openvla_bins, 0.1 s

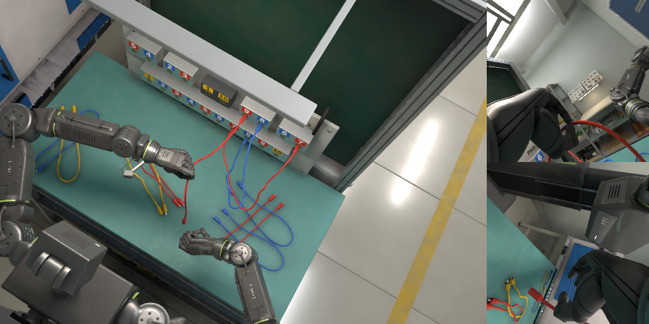R -162 213 1550, -45 -55 71, -89 37 -28, 14, tips 14 21 91, 14 58 91, 5 37 62, -8 34 55, -18 33 50. L -144 45 1423, 58 54 61, -74 4 67, 0, tips 15 -29 91, 16 -44 92, 5 -38 53, -9 -36 47, -18 -35 43. Base. Camera 1710, 13 -37 -92

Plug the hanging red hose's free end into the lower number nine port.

128 128 128 128 128 128 46 128 128 128 128 128 128 128 128 128 128 128 128 128 128 128 128 128 128 128 128 128 0 128 128 128 128 128 128 128 128 128 128 128 128 128 128 128 128 128 128
